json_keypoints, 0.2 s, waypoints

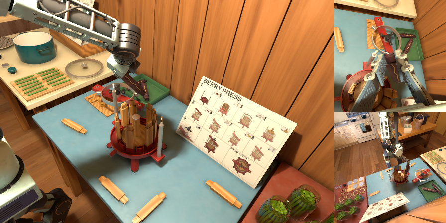R 504 15 348, 35 60 -72, 86 10 50, 22. Base. Camera 79 -570 787, 58 48 -66, 68 -73 7
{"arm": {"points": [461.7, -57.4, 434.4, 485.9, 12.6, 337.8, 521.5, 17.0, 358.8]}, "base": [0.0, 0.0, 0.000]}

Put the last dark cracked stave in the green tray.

{"arm": {"points": [495.9, -1.1, 417.5, 525.0, 60.2, 317.4, 548.5, 68.7, 333.9]}}
